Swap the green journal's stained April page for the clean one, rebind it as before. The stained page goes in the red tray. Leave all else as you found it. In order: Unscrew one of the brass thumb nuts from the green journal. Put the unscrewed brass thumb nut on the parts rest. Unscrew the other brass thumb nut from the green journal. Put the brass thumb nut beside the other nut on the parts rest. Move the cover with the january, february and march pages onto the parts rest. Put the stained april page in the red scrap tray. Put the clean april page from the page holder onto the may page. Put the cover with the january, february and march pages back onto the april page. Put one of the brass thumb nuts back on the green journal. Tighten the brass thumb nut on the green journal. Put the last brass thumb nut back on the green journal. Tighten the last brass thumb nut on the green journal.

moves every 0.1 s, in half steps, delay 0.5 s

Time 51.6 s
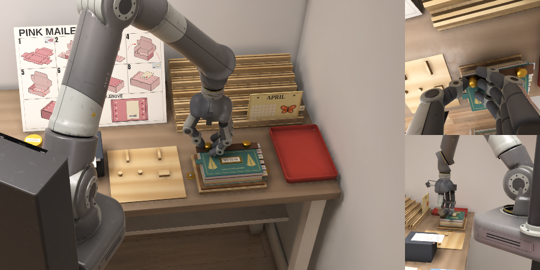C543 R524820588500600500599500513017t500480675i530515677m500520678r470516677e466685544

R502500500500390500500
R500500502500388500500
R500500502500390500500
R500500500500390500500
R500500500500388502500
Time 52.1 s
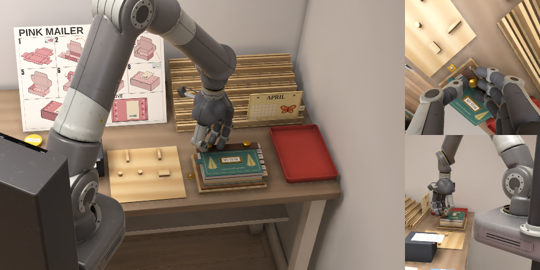C543 R524820588500600500536500593017t500480675i530515677m500520678r470516677e474683537

R500500500500390502500
R498500500500390500500
R498500500500390500500
R498500501500390500500e520502486
R500500500500390500500
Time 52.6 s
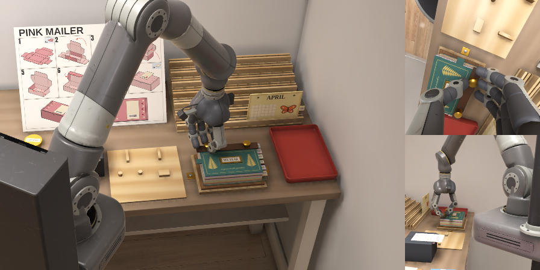C543 R524820588500600500435500576017t500480675i530515677m500521678r470516677e481683531

R498500500500414500500
R498500500500460502500
hold
hold
Rt500505499m500494498
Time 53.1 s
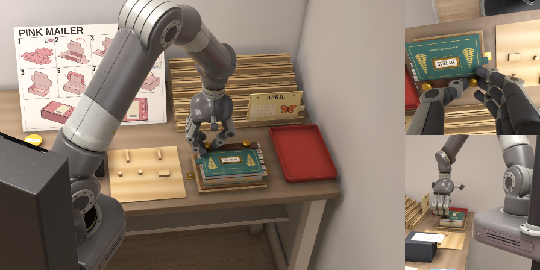C543 R524820588501600500402501479017t500480675i530515677m500521678r470516677e488683526

Rt500502500m500498500
R500502498t500499500i500501500m500501500r500501500
Rt500498500i500503500m500502500r500503500
Rt500497499i500504500m500504499r500504500
Rm500503500
R500500500t500498500m500502500
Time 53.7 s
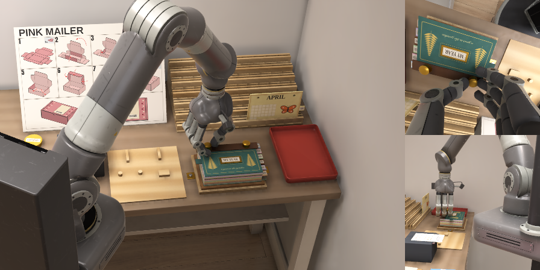C543 R524820588500600500407500462017t500480675i530515677m500521678r470516677e489684525

Rt500499500i500501500r500501500
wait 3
Ri500501500r500501500
Rt500499500i500502500
Rr500502500
Ri500502501r500502501
Rt500503501i500499501m500496500r500498501
Ri500498501m500495500
Rt500504501i500497501m500495500r500496501
Rt500501500i500500501m500499500r500501500
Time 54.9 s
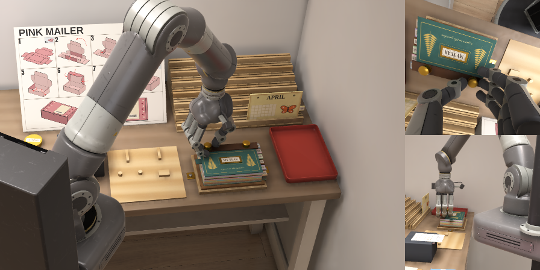C543 R524820588500600500407500462025t500476675i530521677m500524678r470521677e489684525

Rt500503498i500500499m500498499r500500499
Rt500506498i500498499m500497499r500498499
Rt500508497i500497498m500495498r500496499
R500498500
R500496500i500497499m500494498r500497499
R498494500i500498500
R498492500r500499500
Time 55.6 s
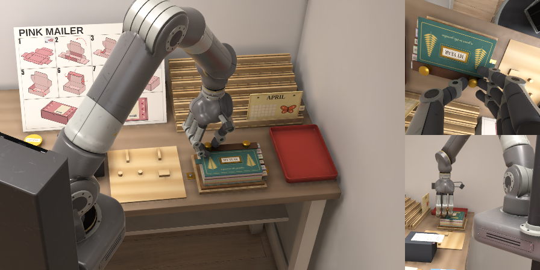C543 R524820588500600500407500462019t500479676i530519678m500521678r470519677e489684525

R500490500m500493498
R500490500t500506498
hold
R500498500r500499500
hold
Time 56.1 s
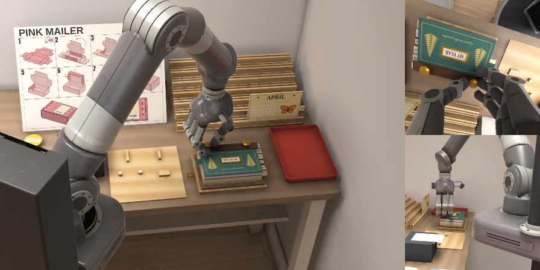C543 R524820588500600500407500463017t500480675i530516676m500521678r470515676e489683525

hold
R500490500500512500500
R496484499500526500500
R483486492500542500500
R469494485500558500500
R454498479500576500500
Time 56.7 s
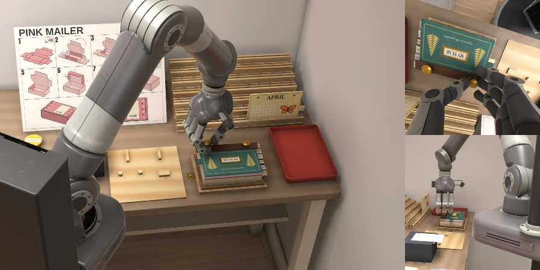C543 R524818588500600500407500462017t500481675i530515677m500521678r470514677e488683524

R444500475500588500500
R441500472500594500500
R441500472498594500500m500491497
R441500472498594500500
R443500472500592500500
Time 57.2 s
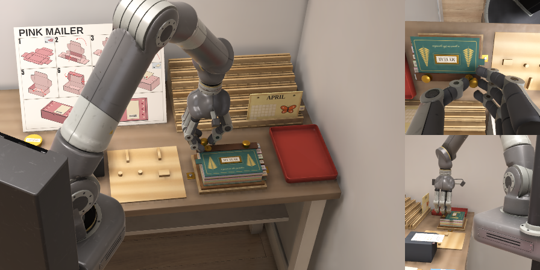C543 R519815586500600500400500501017t500481675i530515677m500521678r470514677e481679523

R448506476500584502500
R459522480500568502500
R474544488500548500500
R489568495500526500500
R496574499500512502500
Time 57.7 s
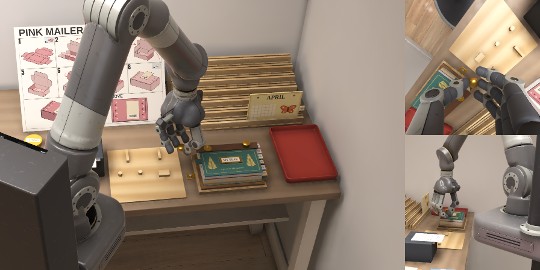C543 R503816579501600500438500579017t500481675i530515677m500521678r470514677e467673521

R500554500
R500528500500502500500
R500510500
R500504500
hold
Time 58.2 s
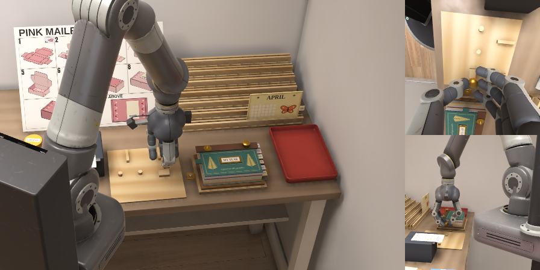C543 R495827575500600500482500598017t500481675i530515677m500521678r470514677e469677529

hold
R500500500500500498500t500503499m500495498
Rt500501500m500499500
R500498500t500499500i500501500m500501500r500501500
Rt500497500i500503500m500502500r500503500
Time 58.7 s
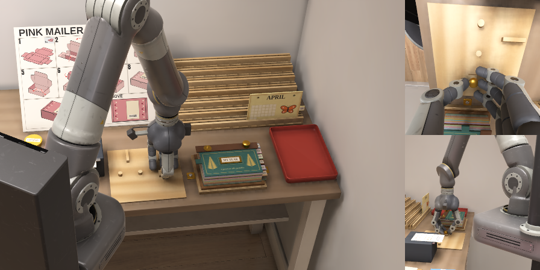C543 R495833575500600500483500599017t500481675i530515677m500521678r470514677e470679532

Rt500496500i500505500m500503500r500505500
Rt500496500m500503500
Ri500504501m500502500r500505501
Rt500497500i500504501m500500499r500505501
Rm500499500
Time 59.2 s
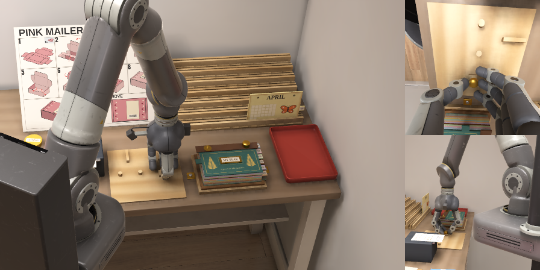C543 R495833575500600500483500599019t500480675i530516677m500523678r470514677e470679532

Ri500503501m500499500r500503501
R500492500500502500500
R500478500500506500500t500499501
R500460500500514500500r500501500
R500434500500524500500
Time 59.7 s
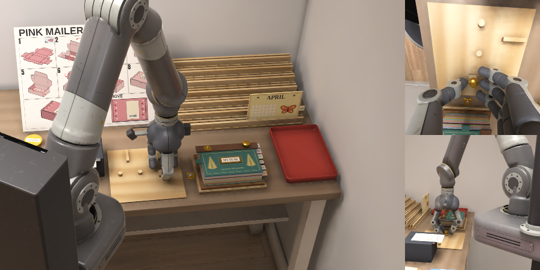C543 R495833575500600500483500599026t500475675i530522677m500525678r470521677e470679532

R506424501500536500500
R517438506500552500500
R532462512500570502500
R547484517500590502500
R559498520500604500500
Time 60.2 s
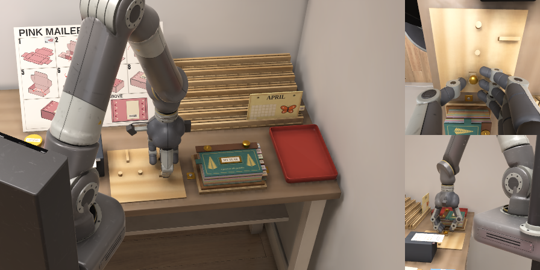C543 R495826575500600500491500600027t500474676i530524678m500524678r470524678e465675525

R563502521500608500500
R563500521500610500500
R561500518500610500500
R561500518500610498500
R563500521500610498500
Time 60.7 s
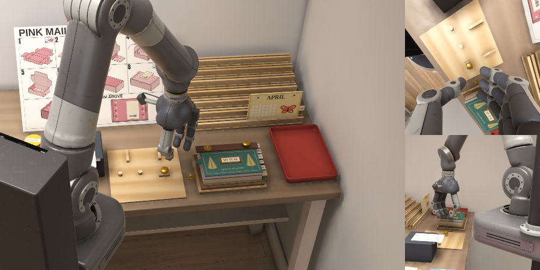C543 R503814578500600500555500584027t500474676i530524678m500524678r470524678e463674525

R563500521500608498500
R565500521500608500500
R563500521500610500500
R563500521500610498500
R563500521500610498500
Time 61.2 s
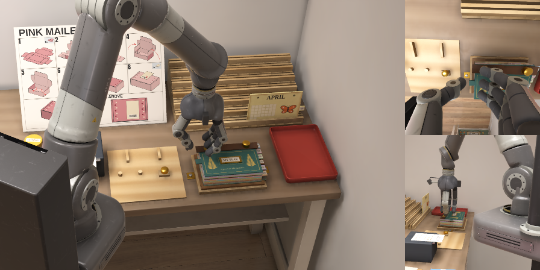C543 R521815583500600500600500492027t500474676i530524678m500524678r470524678e466680536

R563500521500610498500
R559504520500602498500
R548510515500586500500
R533518510500566500500
R516526504500542498500
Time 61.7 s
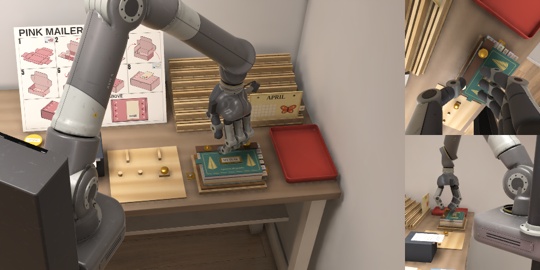C543 R538815589499600500542500409027t500474676i530524678m500524678r470524678e468690551

R502526500500520498500
R498514500
hold
hold
R498500500500500500500t500503500i500497500m500497500r500497500
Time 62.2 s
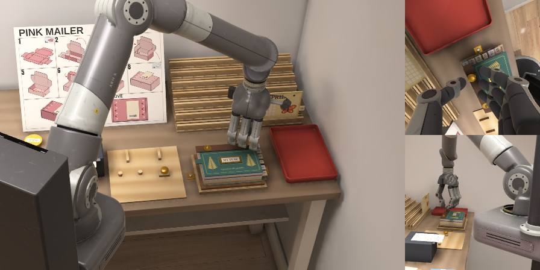C543 R552818593499600500463499407027t500474676i530524678m500524678r470524678e471702562

Rt500506500i500495500m500495500r500495500
Ri500495500m500495500r500495500
Rt500505500i500495500m500495500r500495500
Rt500503499i500499500m500498500r500499500
Rt500505498i500498499m500497499r500498499
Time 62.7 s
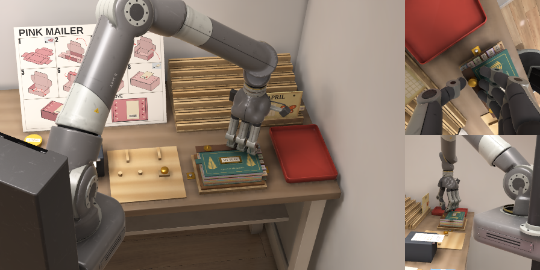C543 R551820593500600500458500409027t500474676i530524678m500524678r470524678e471703562

R500500500500496500500t500508497i500498499m500496498r500498499
R500500498500460500500t500507497
R500500498500414500500t500508497i500497499m500494498r500497499
R500500498500390500500m500493498
R500500498500382500500
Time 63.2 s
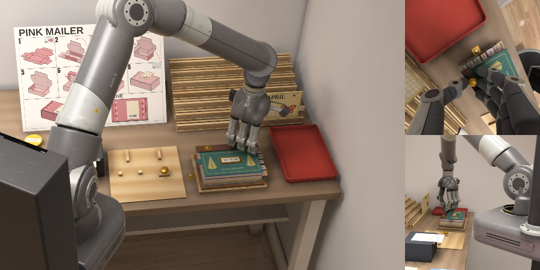C543 R551820593500600500458500409018t500479676i530518678m500520679r470518678e471703562

R500498498500382500500
R500500498500384500500
R502500500500386500500
R502500500500388502500
R502500500500390502500
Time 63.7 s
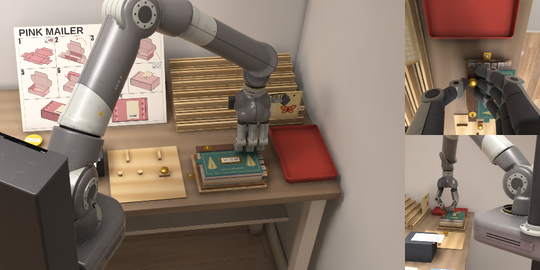C543 R551820593500600500534499406017t500480675i530515677m500520678r470515677e476698556

R500500500502390500500
R500500500502388500500
R502500500500390500500
R502500500500390500500
R500500500500388500500
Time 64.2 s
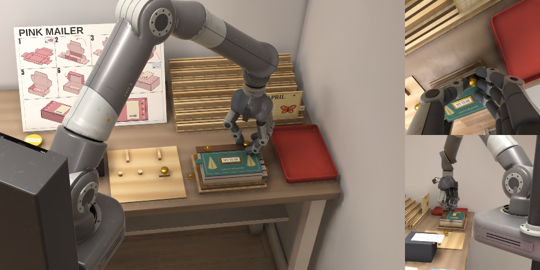C543 R551820593500600499599500487016t500480675i530515677m500520678r470515677e484695547

R502500500500390500500
R501500502500390500500
R500500502500390500500
R500500502500390500500
R500502502500390502500t500507498
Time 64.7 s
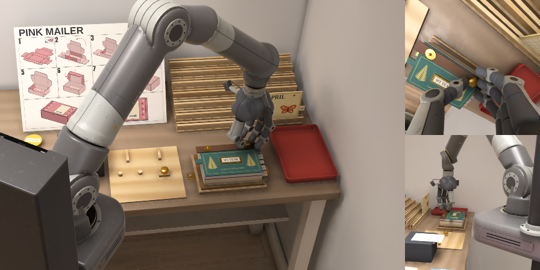C543 R551820593500600500559500581016t500480675i530515677m500520678r470515677e492693539

R500502502500392502500
R498500501500392500500
R498500500500394500500
R498502500500394500500t500506498
R498502500500394500500
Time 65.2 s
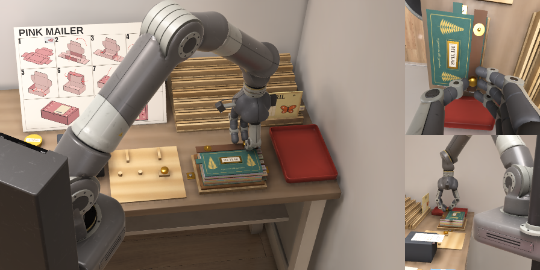C543 R551820593500600500458500591016t500481675i530515677m500520678r470515677e499694532

R498500500500394500500
R498502500500424500500
R498502500500468502500
hold
R498502500500500500500
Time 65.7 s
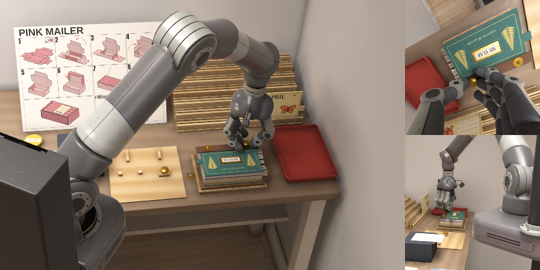C543 R552820593500600500401500511016t500480676i530515677m500520678r470515677e505695526

hold
Rt500505498m500494498
R498502500500506500500t500502499m500497499
R498500500500512500500t500499500m500501500
R498500500500518500500t500499500i500502500m500502500r500502500
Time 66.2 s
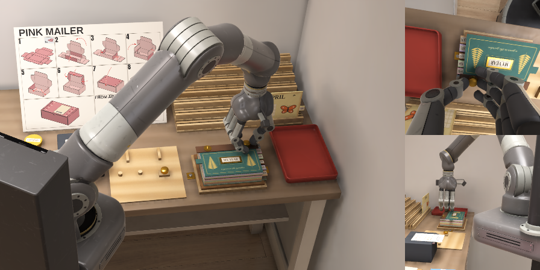C543 R552820593500600500403500475016t500480676i530515677m500520678r470515677e507696524

R500502500500524500500t500498500i500504500m500503500r500504500
R500500500500548502500t500497500i500505500m500504500r500505500
R500500498500582502500t500495500i500506501r500506501
R500500498500602500500t500495500i500505501m500502500r500505501
R500500500500606500500i500504501r500504501
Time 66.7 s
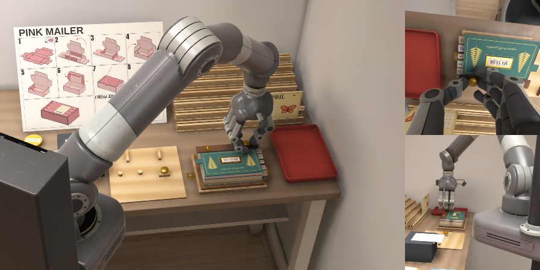C543 R551820593500600500402500483019t500479676i530515677m500521678r470515677e506696524

R500500502500608500500t500498500i500503501r500503501
R500500500498608500500
R500498500498606500500t500501500
R500498500500608500500i500501500
R500500500500608500500
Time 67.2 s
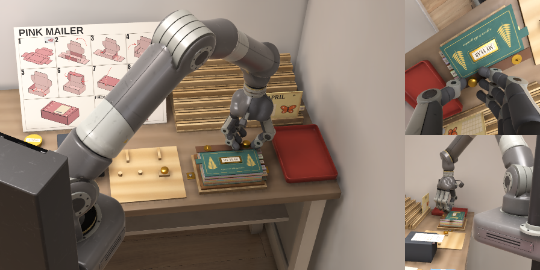C543 R551820593500600500417500556028t500473676i530522677m500525678r470522677e502694529

R500500500500606500500
R500500500500608500500
R500500498500610500500
R500500500500612500500
R500500500500612500500
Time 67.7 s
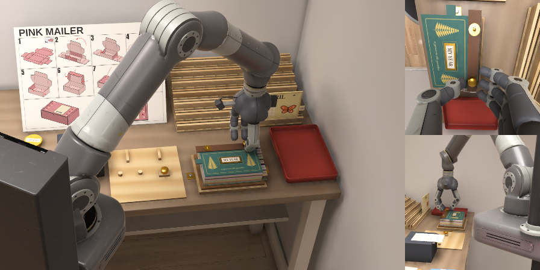C543 R551820593500600500506500600028t500473676i530524678m500525678r470524678e495693536

R498500500500612500500
R498500500498612500500
R500500500498612500500
R501500502500612498500
R500500500500614498500
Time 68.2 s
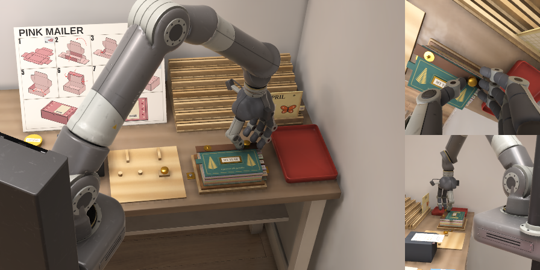C543 R551820593500600500590500543028t500474676i530524678m500525678r470524678e489694543

R498500500500614500500
R500500500500612500500
R502500500500612500500
R500500500500612500500
R500500500500612500500
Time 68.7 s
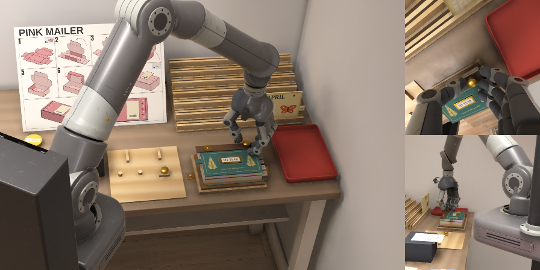C543 R551820593500600500579500439028t500474676i530524678m500525678r470524678e481696551

R500502500500602500500
R500502500498560500500
R500500500
hold
hold
